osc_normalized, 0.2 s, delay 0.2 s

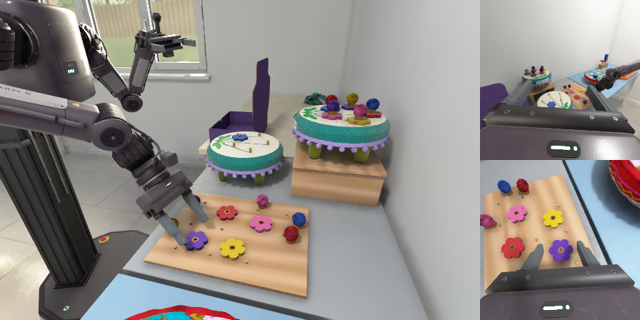R 494 -438 49, 54 -35 -77, -54 -84 0, 67. L 446 91 402, 56 -83 -7, -83 -55 -12, 110. Base. Camera 564 -860 414, 8 89 -44, 99 -10 -2

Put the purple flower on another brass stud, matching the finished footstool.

[0.001, -0.004, -0.039, 0.014, 0.004, -0.001, 0.13, 0.000, 0.000, 0.000, 0.000, 0.000, 0.000, -1.00, 0.000, 0.000, 0.000]
